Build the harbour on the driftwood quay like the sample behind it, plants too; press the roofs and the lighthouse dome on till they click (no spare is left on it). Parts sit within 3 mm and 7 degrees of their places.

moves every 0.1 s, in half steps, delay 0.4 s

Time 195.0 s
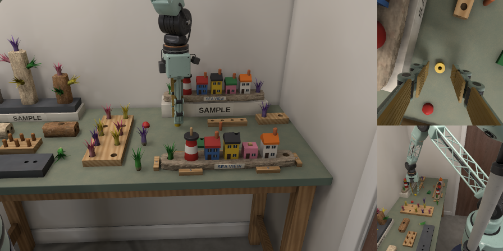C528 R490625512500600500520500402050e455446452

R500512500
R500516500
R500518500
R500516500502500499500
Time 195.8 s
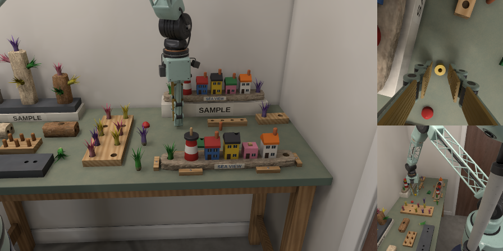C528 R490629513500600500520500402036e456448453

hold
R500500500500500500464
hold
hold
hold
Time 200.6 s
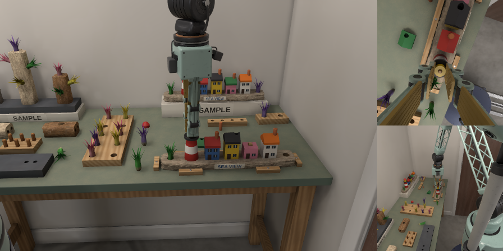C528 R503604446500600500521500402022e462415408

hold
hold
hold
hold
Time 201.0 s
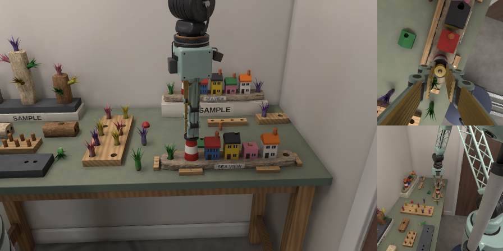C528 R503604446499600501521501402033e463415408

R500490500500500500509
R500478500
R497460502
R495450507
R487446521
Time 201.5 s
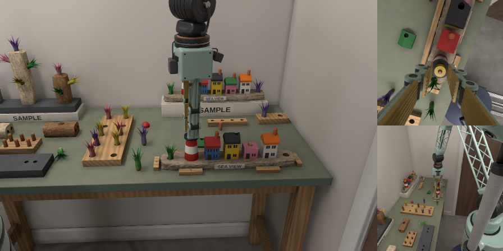C528 R503604446499600501521501402033e463415408

R475452537
R460468559
R449486577
R442506590
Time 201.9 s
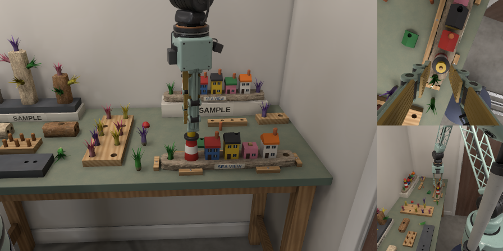C528 R502596447500600501521501402042e458411404

R440522593500500500500
R436540595
R436556595
R436572595
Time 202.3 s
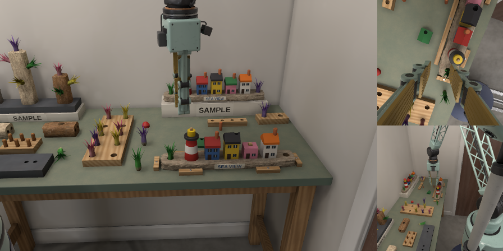C528 R494589459500600501521500402042e449408407

R436582595504502503500
R436584595
R439582591
R445574581
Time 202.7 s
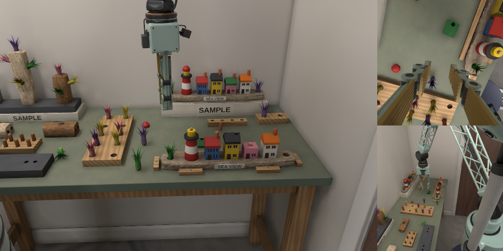C528 R479598481501600499521498402042e443418428

R455562567
R470542544
R481526527
R492512514
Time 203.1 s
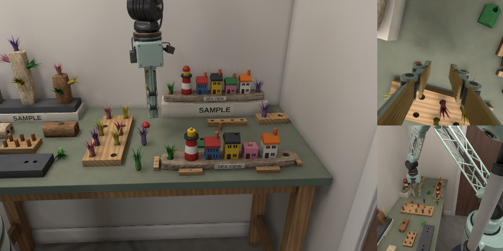C528 R466616501501600498520498402042e439433448

R497504504503500501500
hold
hold
R503504501
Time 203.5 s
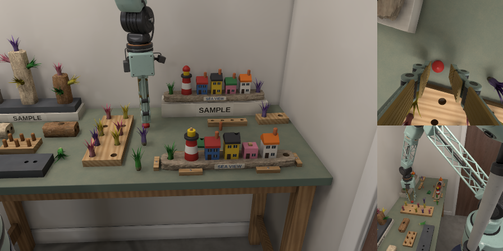C528 R460623510500600499520499402042e436438454

R503508501503500501500
R502514499
R499520498
R500524500
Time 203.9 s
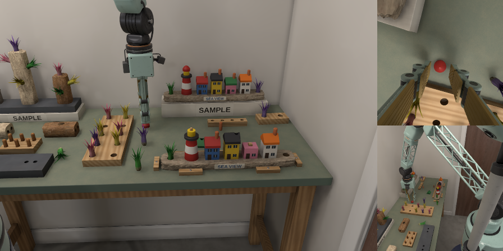C528 R459624510500600500520500402042e437438454

R500522500
R500514500
R500508500
R500504500
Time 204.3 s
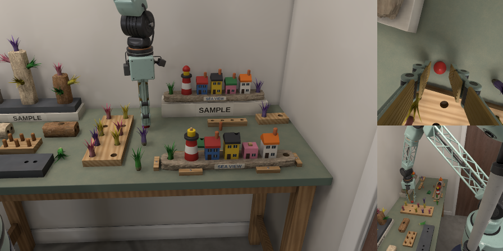C528 R460627510500600501520501402042e438440455

hold
hold
R500500500500500500460
R500500500500500500460
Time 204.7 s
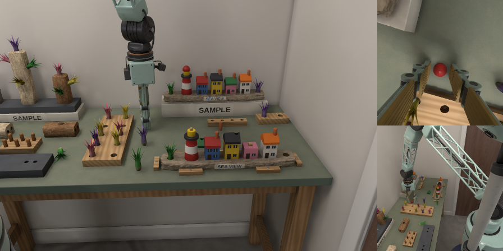C528 R460630510500600501520501402042e438442457

R500500500500500500460
hold
R500500500500500500469
hold
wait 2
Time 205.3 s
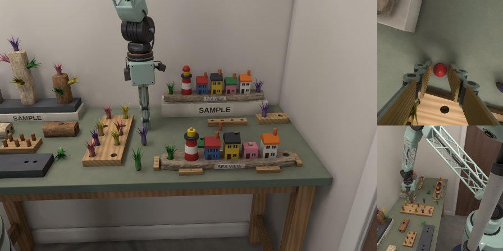C528 R460630510500600501520501402031e438442457

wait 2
R500492500
R503482496
R508462486
R518446474
R531428453
R543418437
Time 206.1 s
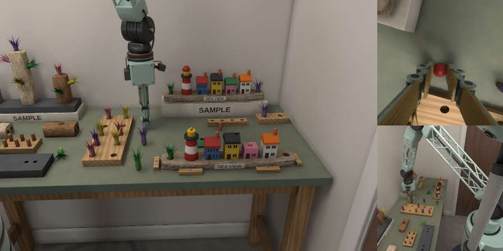C528 R460630510500600501520501402028e438442457

R552412421
R557414413
R561424409
R561438409
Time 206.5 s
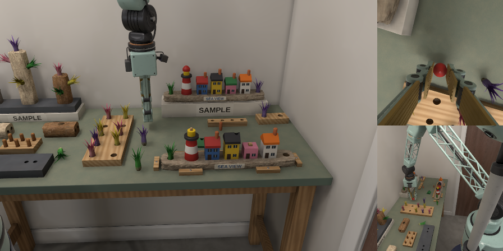C528 R464619505500600502521502402028e439433448

R563458408
R561476409496498500500
R563490408
R561498409
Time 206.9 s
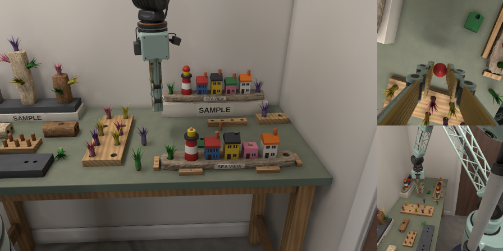C528 R476600486500600503520503402028e443418428

R559502412
R552504421
R543504437
R530508456
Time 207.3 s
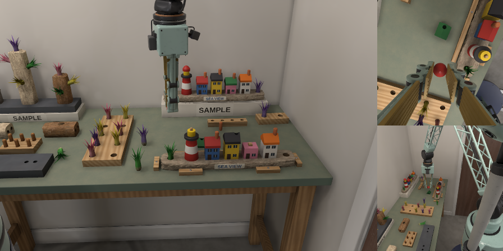C528 R491594464498600503521503402028e451411410

R518514474
R508516489
R501510497
R500504500
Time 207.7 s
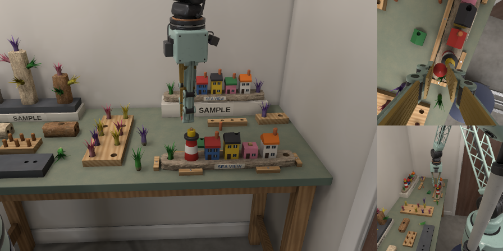C528 R501594450498600503521503402028e457410404

hold
hold
R500504500
R500508500499500498500
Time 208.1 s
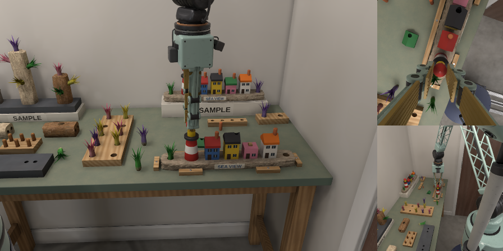C528 R503597446499600501521501402028e459411404

R500512500
R500514500
R500512500
R500508500
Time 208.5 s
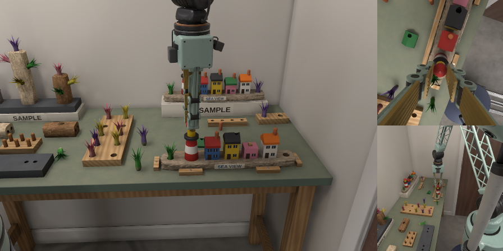C528 R503597446499600501521501402028e459411404

hold
hold
R500504500
R500506500
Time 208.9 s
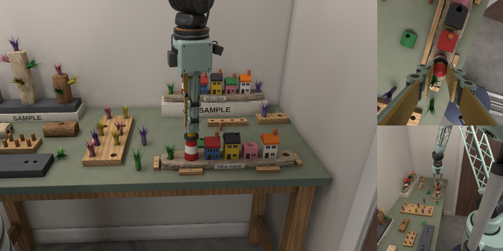C528 R503600446500600500521500402028e460413406

R500510500
R500512500
R500512500
R500512500
hold
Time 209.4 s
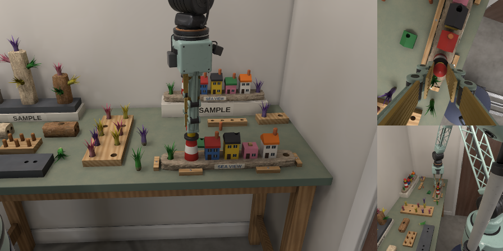C528 R503600446500600501521501402028e460413406

R500510500
R500506500
R500502500
R500496500
R500492500
R500492500
hold
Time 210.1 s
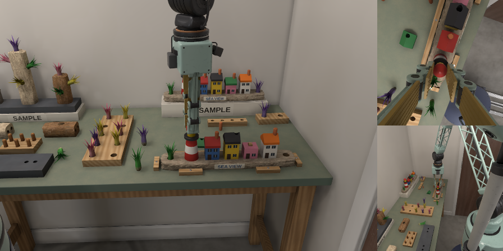C528 R503600446500600501521501402028e461413406

hold
hold
R500502500
R500506500
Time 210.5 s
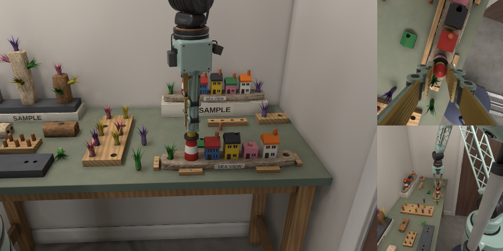C528 R503599446500600501521501402028e460412405

R500508500
R500508500
hold
hold
hold
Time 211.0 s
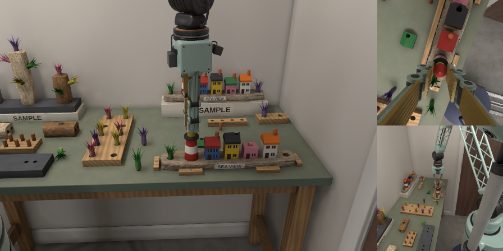C528 R503600446500600501521501402028e460413406

R500504500500500500512
hold
hold
hold
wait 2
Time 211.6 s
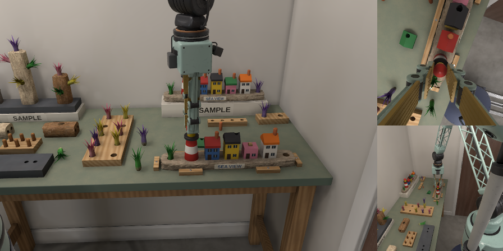C528 R503600446500600501521501402029e461413406

R500496500
R500490500
R500482500
R500474500
R500474500
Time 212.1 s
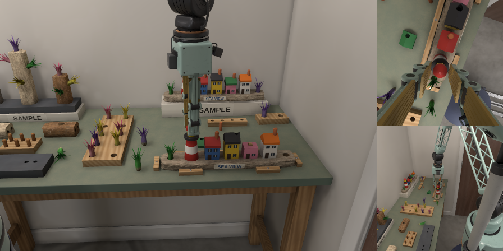C528 R503601446500600501521501402040e461413406

R500480500
R501490502
hold
hold
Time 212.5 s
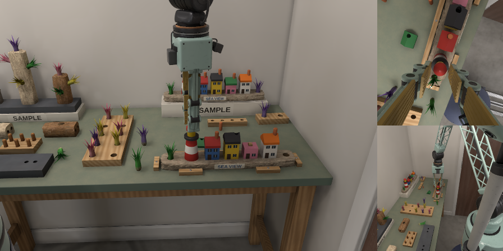C528 R503596446500600501521501402040e458410404

hold
R499500498500500500460
R499500498498500501500
hold
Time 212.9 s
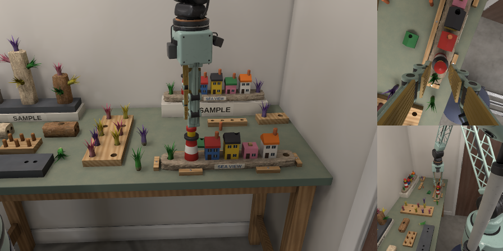C528 R503594447500600501521501402040e457410403

hold
R500502500
R500504500
R500508500
R500512500
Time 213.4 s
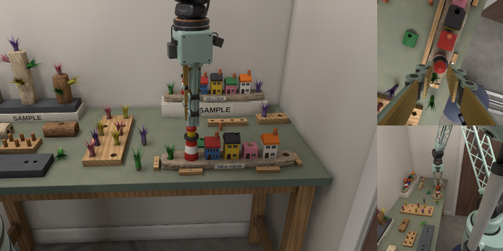C528 R503594446500600500521500402024e457410403

R500516500
R500518500
R500522500
R500528500
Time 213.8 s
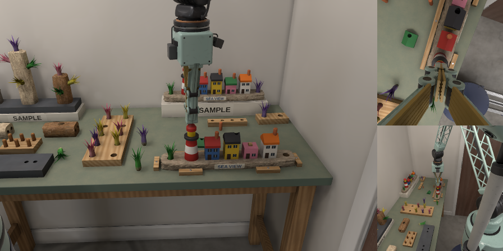C528 R503595446500600500521500402000e458410404

R500530500
R500532500
hold
hold
R500526500
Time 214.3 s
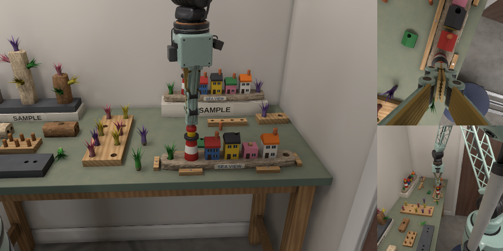C528 R503596446500600500521500402000e459411404

R500520500
R500508500
R500498500
R500492500
R500488500
R500492500
R500496500
hold
